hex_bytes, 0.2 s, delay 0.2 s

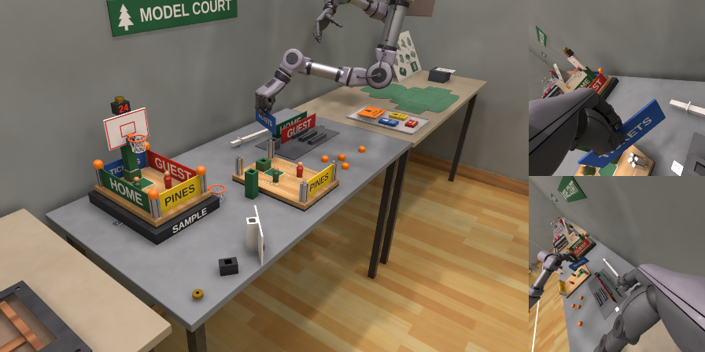R 318 343 2059, 33 48 -81, -90 43 -11, 96, tips 15 -12 123, 26 105 124, 5 106 125, -16 106 122, -40 102 103. L 8 549 1481, -1 100 0, 93 1 37, 0, tips 15 -40 123, 21 -54 124, 5 -53 124, -12 -43 55, -28 -40 50. Base. Camera 753, 0 49 87, 100 -1 0

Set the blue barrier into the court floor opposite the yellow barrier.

8008008008008008000008008008008008008008008008008008008008008008007C97D67FC82181E8CAFFF800800800800800800800800800800800800800800800800800800
